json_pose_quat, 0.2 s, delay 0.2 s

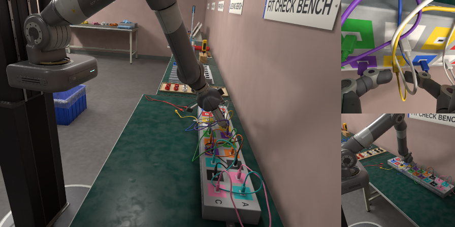R 699 228 835, 54 31 -78, -30 94 17, 19, tips 0 -23 158, 30 118 163, 0 20 160, -30 119 162. Base. Camera 688 -799 1280, -19 90 -39, 97 24 6
{"arm": {"position": [0.699, 0.228, 0.835], "rotation": [0.304, -0.117, 0.937, 0.127], "gripper": 0.019, "thumb": [0.000, -0.023, 0.158], "index": [0.030, 0.118, 0.163], "middle": [0.000, 0.020, 0.160], "ring": [-0.030, 0.119, 0.162]}, "base": [0.000, 0.000, 0.000]}

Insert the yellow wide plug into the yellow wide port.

{"arm": {"position": [0.670, 0.222, 0.908], "rotation": [0.304, -0.113, 0.939, 0.117], "gripper": 0.022, "thumb": [0.000, -0.024, 0.158], "index": [0.030, 0.125, 0.157], "middle": [0.000, 0.022, 0.160], "ring": [-0.030, 0.124, 0.156]}}
